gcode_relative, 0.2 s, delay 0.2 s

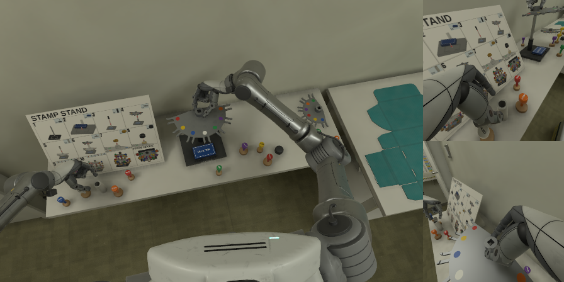R 643 -72 237, -35 48 -80, 84 54 -4, 12, tips 15 30 134, 16 70 135, 7 48 68, -11 46 61. L 535 366 96, -22 -38 -90, -87 50 0, 24, tips 14 -23 134, 17 -79 135, 7 -47 80, -11 -44 71. Base. Camera 81 28 1144, 43 -11 -90, -25 -97 0

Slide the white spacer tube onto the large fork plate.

T1 G91 G1 X0.5 Y-0.1 Z-5.4 A0.0 B0.0 C0.0 S0.0
